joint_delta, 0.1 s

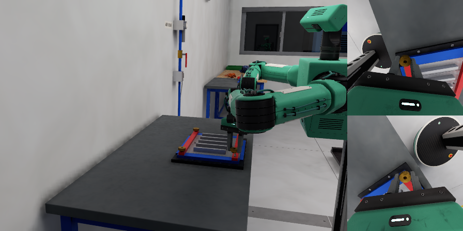R joints 91 53 -99 140 84 -84 -158, 371 -193 938, 0 0 -100, -90 43 0, 31. L joints 86 53 -94 136 83 -87 151, 398 192 937, 1 0 -100, 93 -38 1, 30. Torso joints 625. Base. Camera 333 1441 1356, 24 -94 -23, -97 -25 1

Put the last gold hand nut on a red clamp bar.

R498492500493499501501486 L499489501499500499509486 B500500500
